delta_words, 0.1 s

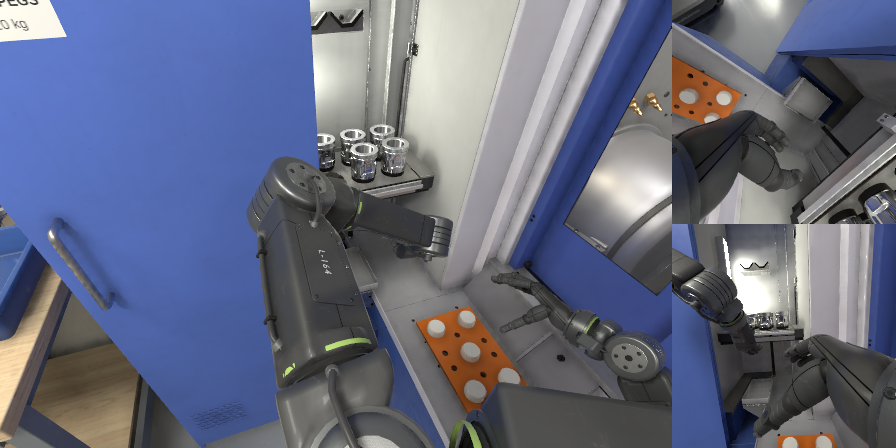R 315 549 404, -77 56 29, 6 -39 92, 81, tips 13 -10 103, 18 89 104, 3 90 105, -11 90 102, -24 88 86. L 138 538 609, -11 16 98, -2 -99 16, 33, tips 13 -17 104, 18 -62 105, 3 -62 105, -10 -62 102, -23 -64 92. Base. Camera 1478, -1 64 76, 100 2 0

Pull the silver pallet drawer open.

R right 0t500500500i500500500m500500500r500500500l500500500 L left 21 away 58 tipaway 0 open 1t500500500i500500500r500500500 B500500500
